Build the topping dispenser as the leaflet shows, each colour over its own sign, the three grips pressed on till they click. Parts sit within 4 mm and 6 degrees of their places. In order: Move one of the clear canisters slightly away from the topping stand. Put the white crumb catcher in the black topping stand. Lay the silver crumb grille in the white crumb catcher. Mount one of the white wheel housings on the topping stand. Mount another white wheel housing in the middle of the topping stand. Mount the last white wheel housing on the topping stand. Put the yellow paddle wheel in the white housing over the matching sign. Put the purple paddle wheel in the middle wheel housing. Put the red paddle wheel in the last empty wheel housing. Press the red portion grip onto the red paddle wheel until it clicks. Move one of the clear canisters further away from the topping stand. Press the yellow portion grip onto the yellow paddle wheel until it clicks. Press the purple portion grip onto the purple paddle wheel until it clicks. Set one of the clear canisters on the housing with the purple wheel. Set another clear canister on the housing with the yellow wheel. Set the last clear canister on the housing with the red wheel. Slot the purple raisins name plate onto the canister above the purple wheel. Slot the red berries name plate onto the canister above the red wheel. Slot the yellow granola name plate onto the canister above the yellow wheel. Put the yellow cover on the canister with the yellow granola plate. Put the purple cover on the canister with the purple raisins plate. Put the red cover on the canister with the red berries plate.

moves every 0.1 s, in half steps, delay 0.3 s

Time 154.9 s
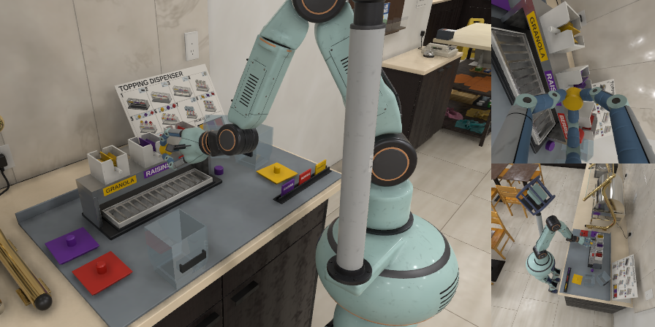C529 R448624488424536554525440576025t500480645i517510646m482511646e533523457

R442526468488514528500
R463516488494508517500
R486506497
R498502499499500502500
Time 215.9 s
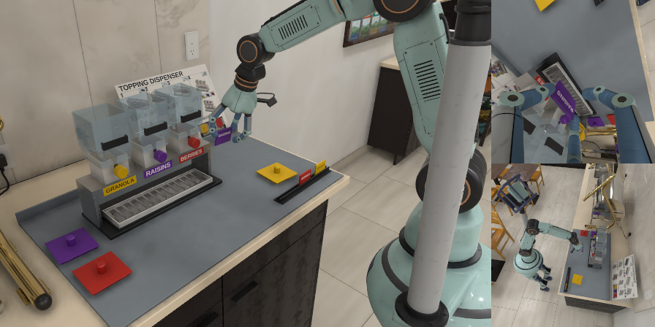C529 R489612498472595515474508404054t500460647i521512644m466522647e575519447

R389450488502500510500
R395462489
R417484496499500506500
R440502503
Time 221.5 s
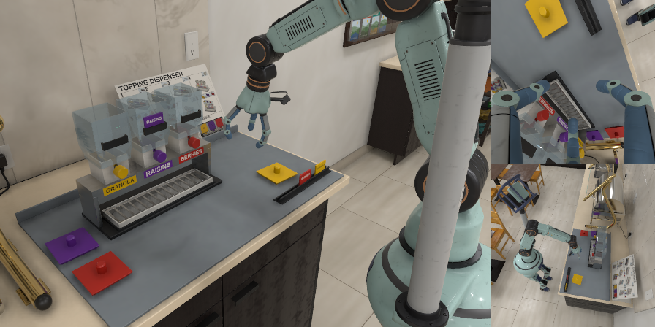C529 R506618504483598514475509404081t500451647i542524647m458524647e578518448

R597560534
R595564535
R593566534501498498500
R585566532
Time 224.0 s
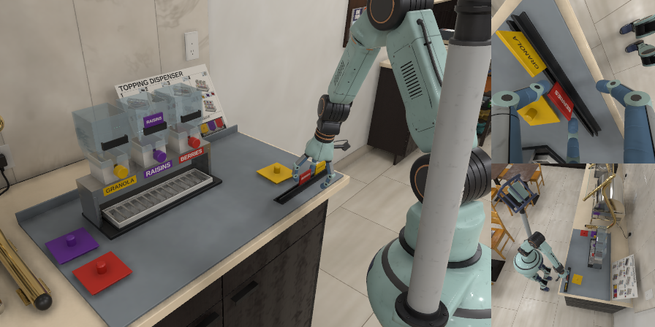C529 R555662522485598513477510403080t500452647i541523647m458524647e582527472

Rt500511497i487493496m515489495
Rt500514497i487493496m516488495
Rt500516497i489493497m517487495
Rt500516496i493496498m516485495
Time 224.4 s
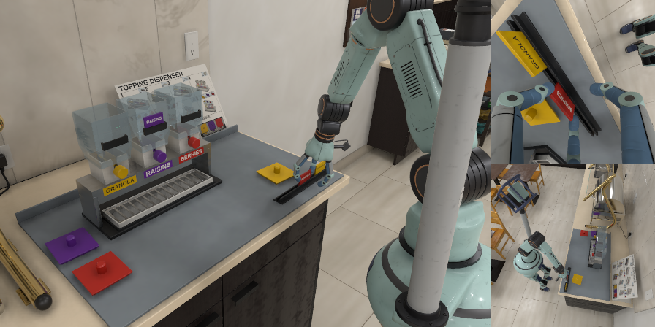C529 R555662522485598513477510403064t500459647i532518646m465522647e582527472

Rm515483495
Rt500513497i500500501m513483496
R500496500t500510498i504502502m509484497
R500470500t500509498i506503502m507485497
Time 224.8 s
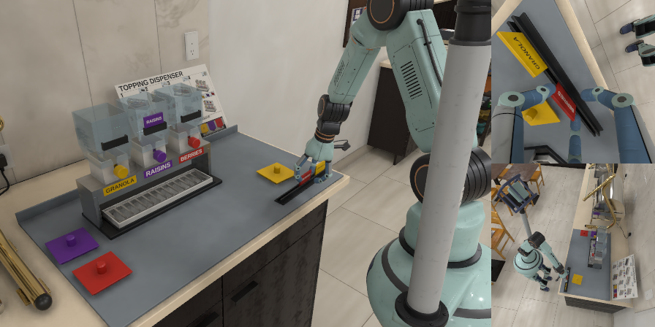C529 R555662523485598513477510403051t500462646i518510642m468524646e582527472

R497442501t500508499i506504502m506486498
R481428497t500508498i505503501m505487498
R460426495501500503500t500510498i501501500m508486497
R436422494500500504500t500512497i497498499m511485496
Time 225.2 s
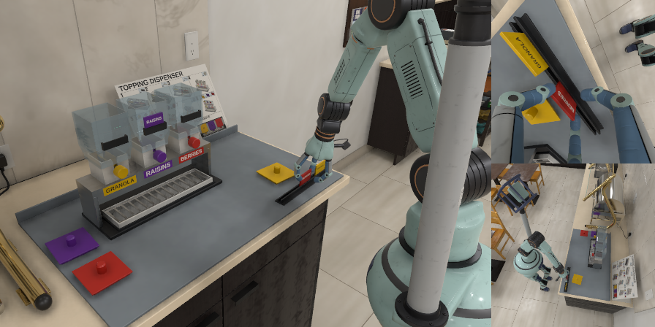C529 R555660523485598513477510403052t500461647i520511643m467523646e583526470

R419420492499500506500t500515497i494497498m514484495
R411418490500500509500t500515496i494497498m515483494
R407422489500500509500
R402424490500500509500t500513497i501500500m513484495
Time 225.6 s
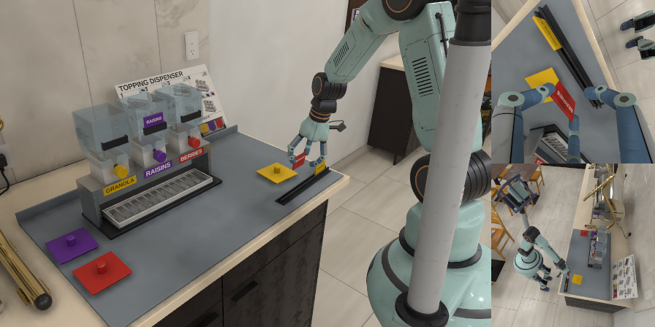C529 R547644522484598514477510403056t500460647i523513644m466522647e585520460

R401426492501500512500t500511497i503501501m511484496
R401428492501500512500t500510498i504502502m509485497
R400432489501500512500m508486497
R397434490501500512500
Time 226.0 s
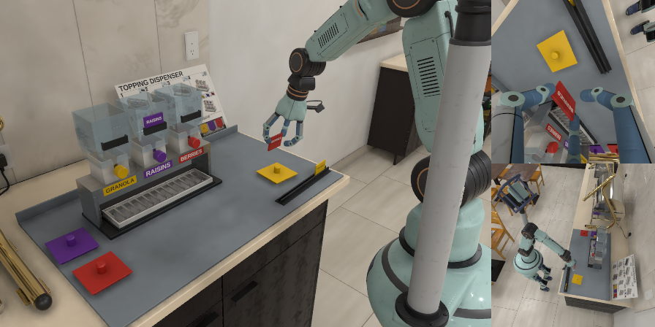C529 R527626519478597514476509403051t500461647i518511642m466522647e584518453

R396436492501500512500i501501500m509486497
R394440493500500509500
R393442495500500509500
R396452497500500509500t500512497i499499499m511485496
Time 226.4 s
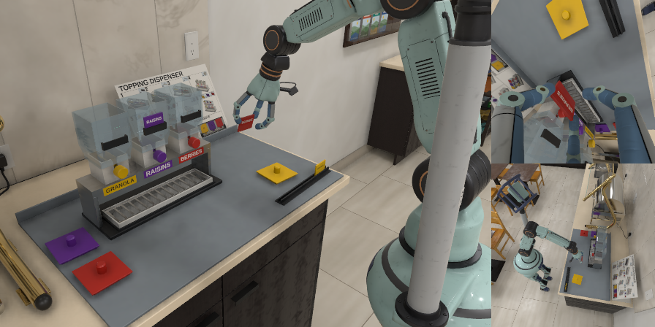C529 R505611517471594515475508403054t500460647i522512644m465522647e580519451

R403464497501500507500t500513497i498499499m512484496
R423484501i497498499m512484495
R445502506500500504500m513483495
R472506506
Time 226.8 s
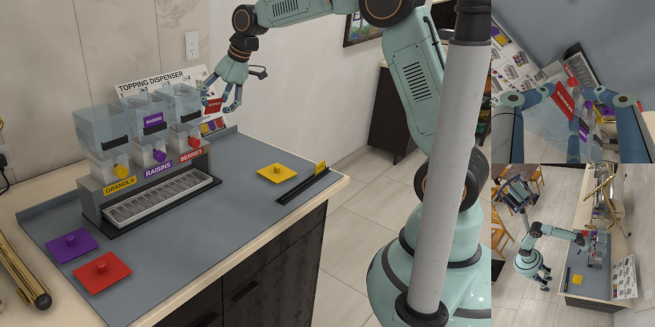C529 R482598516465593515475507403055t500460647i522513644m465522647e570523454

R492502503m512484496
Rt500512497i501501500m511484496
hold
Rt500511497i502501500m510485496
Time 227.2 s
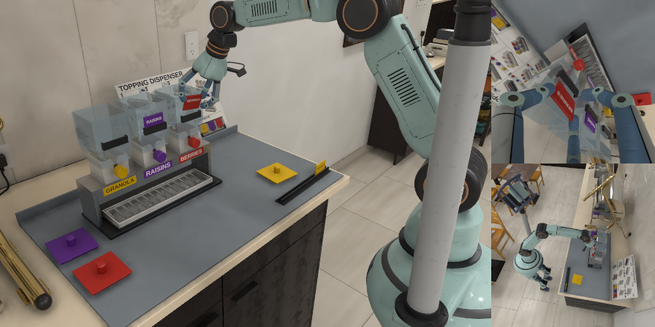C529 R469597517463592516474506404053t500460647i519511643m465522647e562529457

hold
Rt500512497
Rt500515497i498499500m513483495
Rt500516496i496498499m515482494
R497504501501500498500
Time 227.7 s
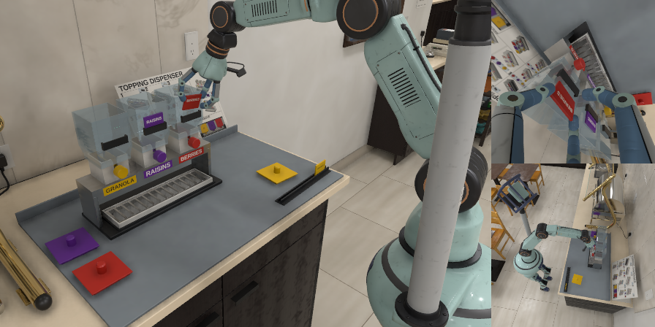C529 R469596517463592516474506404054t500460647i521512643m465521647e562529457

R495508502500500496500t500515496i498499499m514482494
R494510504498500495500t500513497i501501500m512483495
R496510503497502496500t500512497i503502501m511484496
R498510504497502496500
R500510504496502494500m510485496
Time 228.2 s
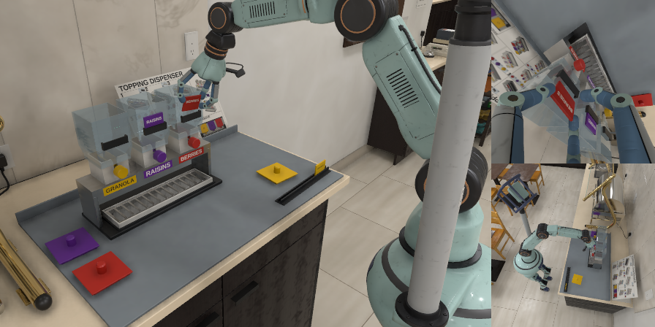C529 R468598517465592515475507403051t500461647i518510642m465521647e561530458

R497508505495504488500m511484496
R495506502495504484500t500513497i499499500m512483495
R491508500499502479500t500514497m513483495
R490510497502500479500
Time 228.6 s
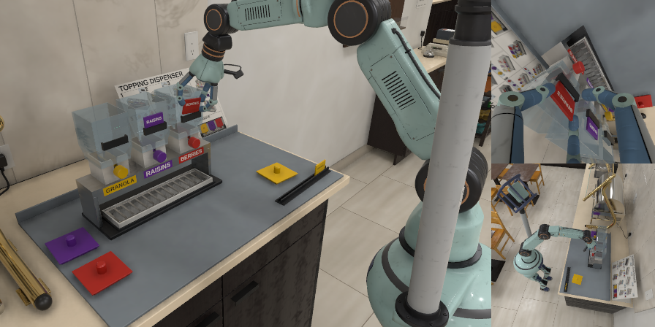C529 R468600518469594514473505404054t500461647i520512643m465521647e559532460

R490510497502498479500t500513497m512483495
R494510499501498485500m511483496
R496510500501500494500
R499500502499500502500t500512497i501501500m510484496
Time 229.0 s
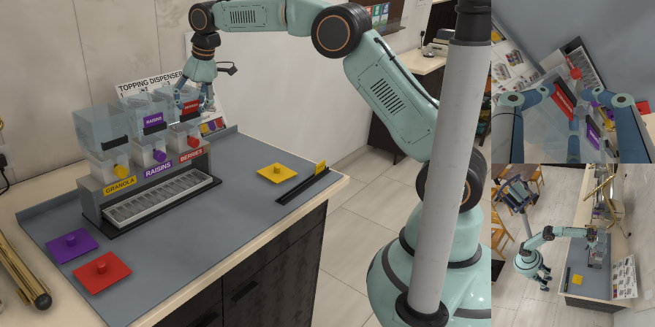C529 R467601518483598513473509404052t500461647i519511643m465522647e551539462

hold
hold
hold
hold
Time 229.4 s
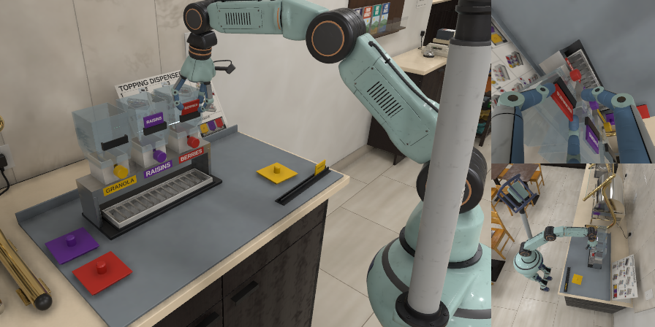C529 R467601518486598514475510404053t500461647i520511643m465522647e549542463

hold
R500502500t500507499m507492498
R501502498t500501500m501499500
R504502497t500498500i502501500m498501500
R505502496t500496500i504502500m496501500
R505500496t500491500i513508502m492503500
R505500496t500490500i517510503m491504500
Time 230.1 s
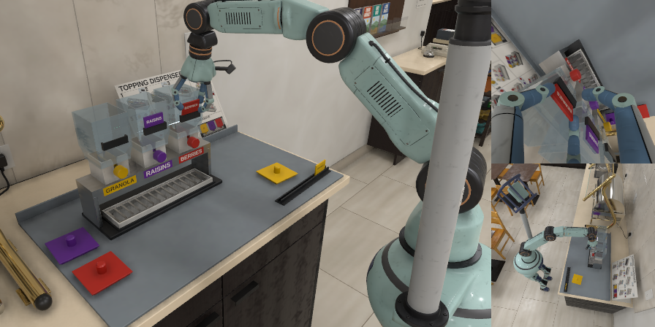C529 R467601517486598514475510404054t500460647i520512643m465522647e549542462

R502500496t500495500i516509503m495502500
Ri511506502m500499500
Rt500502500
hold
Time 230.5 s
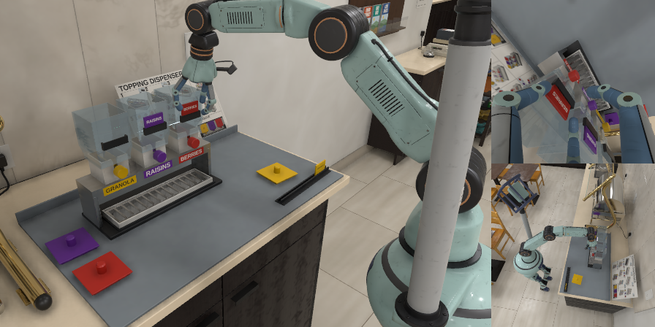C529 R468601517486598513475510404072t500452647i530518645m458525647e550540462

R503496499t500501500
R512482490
R522462480501500503500
R523442478
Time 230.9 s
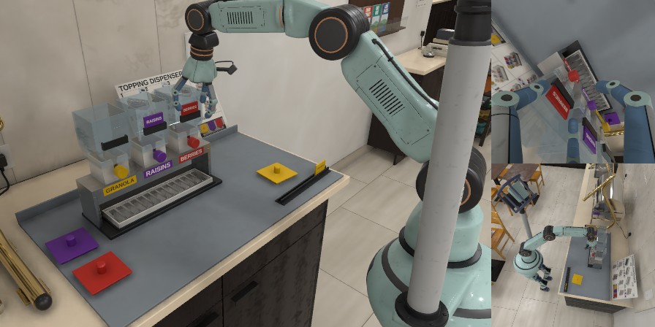C529 R468601516486598513475510404081t500451647i541524647m457525647e550540462

R522426480500500500500
R517422484
R516428486i501500500
R511454492
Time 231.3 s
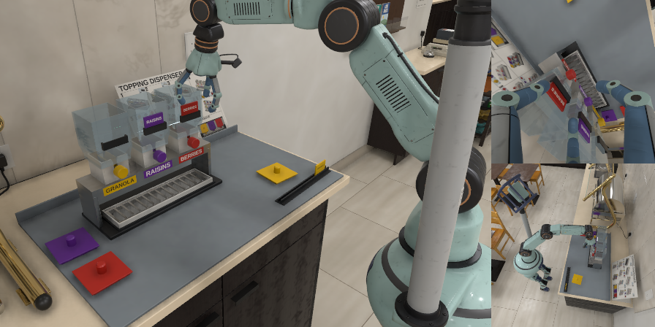C529 R472591512485598514474510404081t500452647i541524647m458524647e556533458

R504484497
hold
hold
hold
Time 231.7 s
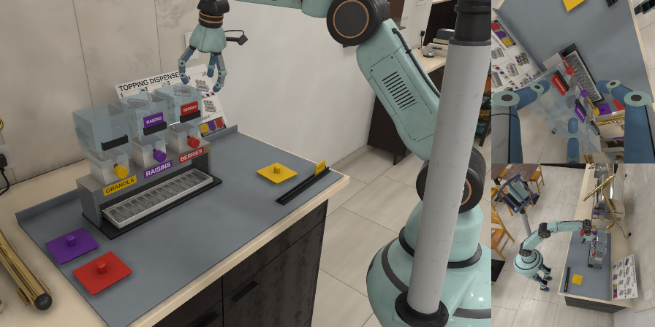C529 R475579510485598514474510404081t500452647i541524647m458524647e557532456

B502503500
B506508500
B510513500
B514519500
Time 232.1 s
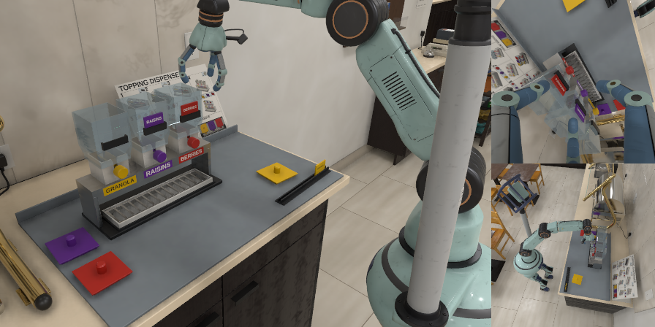C529 R475579510485598514474510404081t500452647i542524647m458524647e557532456

B517524500
B520527500
B523530500
B525533500
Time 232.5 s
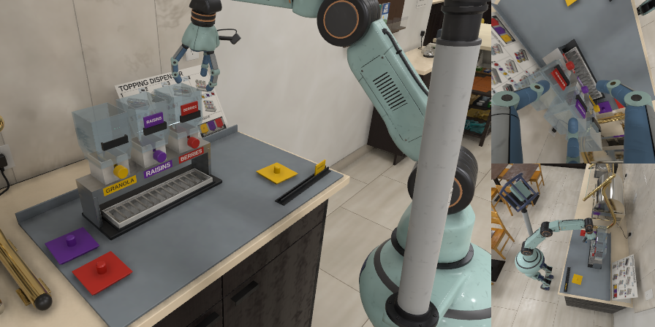C529 R469579509485598514474510404081t500452647i542524647m458524647e551532455

B526535500
B526536500
B526536501
B526535501
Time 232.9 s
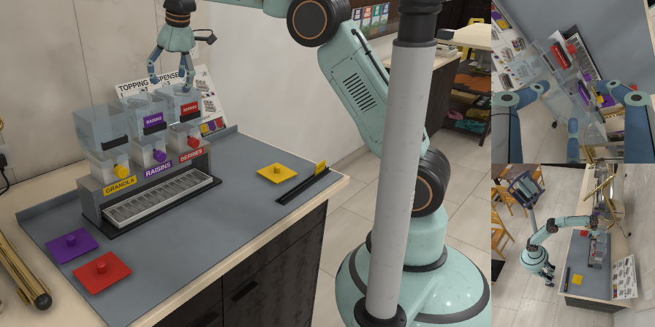C529 R450579506485598514474510404081t500452647i542524647m458524647e530532452

B524533500
B522531500
B520528500
B518524500
